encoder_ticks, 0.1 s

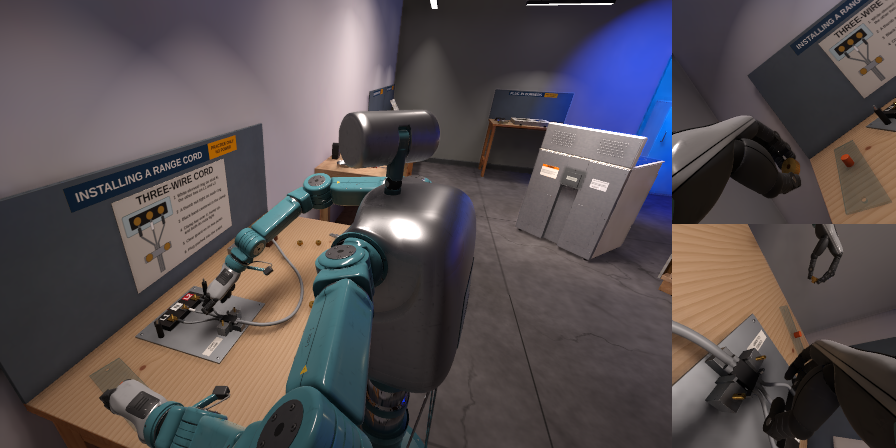R joints 91 -5 -111 71 74 -28 -9, 499 166 66, 39 1 -92, -2 100 0, 19, tips 17 23 106, 17 70 108, 6 44 74. L joints 82 114 -120 122 -71 -30 155, 372 501 130, 64 -1 -77, -76 -16 -63, 16, tips 14 -30 125, 24 -61 126, 6 -60 125. Torso joints 345. Base. Camera -133 673 723, 39 -80 -45, -89 -45 4
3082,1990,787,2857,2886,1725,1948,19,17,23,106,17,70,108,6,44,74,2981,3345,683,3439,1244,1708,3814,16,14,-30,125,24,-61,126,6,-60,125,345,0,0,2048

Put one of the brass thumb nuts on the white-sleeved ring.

3086,2024,829,2908,2836,1687,1984,19,17,23,106,17,70,108,6,44,75,2980,3347,686,3442,1248,1709,3810,1,18,-46,121,22,-48,122,6,-57,124,344,0,0,2048
